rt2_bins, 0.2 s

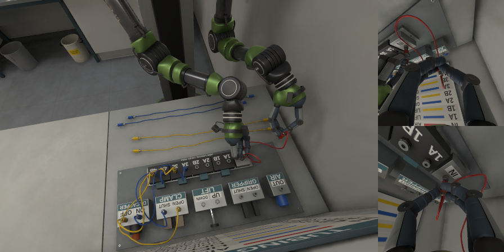R 624 174 92, 46 27 -84, -75 62 -21, 5, tips 0 -10 143, 12 7 144, -12 16 146. L 595 309 165, 68 -14 -72, 45 86 26, 0, tips 0 3 142, 12 0 143, -12 -14 147. Base. Camera 813 -20 707, -48 4 -87, 17 98 -5

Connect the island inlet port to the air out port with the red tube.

0 129 128 128 127 130 129 238 128 128 128 128 128 128 128 128 128 128 128 128 128 128 128 255 128 128 128 128 128 128 128 128 128 128 128 128
